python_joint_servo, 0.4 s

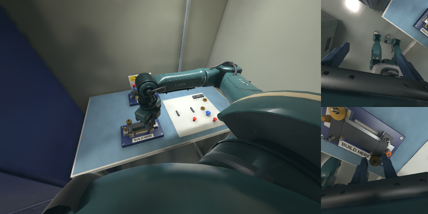R joints 75 50 -81 126 -100 94 -130, 357 -170 76, 0 0 -100, 42 -91 0, 32. L joints 148 55 -109 121 -48 100 -116, 300 217 337, 0 0 -100, 0 -100 0, 110. Torso joints 452. Base. Head -34 46. Camera 96 -46 477, 58 -40 -71, -57 -82 0
right.servo_j([1.306, 0.870, -1.414, 2.191, -1.740, 1.633, -2.270])
right.gripper.move(0.032)
left.servo_j([2.583, 0.968, -1.906, 2.115, -0.835, 1.737, -2.027])
left.gripper.move(0.110)
torso.move(0.452)
base.move(0.000, 0.000, 0.000)
head.move(-0.601, 0.795)

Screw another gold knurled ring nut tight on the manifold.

right.servo_j([1.282, 0.867, -1.388, 2.192, -1.749, 1.650, -1.707])
right.gripper.move(0.000)
left.servo_j([2.583, 0.970, -1.906, 2.117, -0.836, 1.736, -2.027])
head.move(-0.599, 0.794)
